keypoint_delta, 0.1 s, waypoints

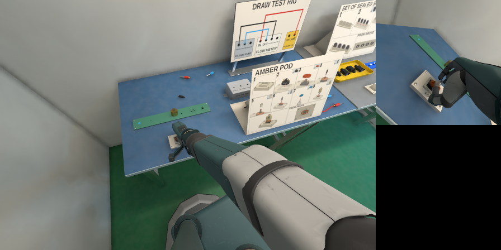R -40 595 273, -7 99 8, -39 -10 92, 14, tips 17 27 107, 17 67 108, 7 44 73. Base. Head 64 60. Camera 625, 0 87 49, 100 0 0

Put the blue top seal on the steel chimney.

R499491501503501495499500503t500500500i500501500m500500500 B500500500 E499500
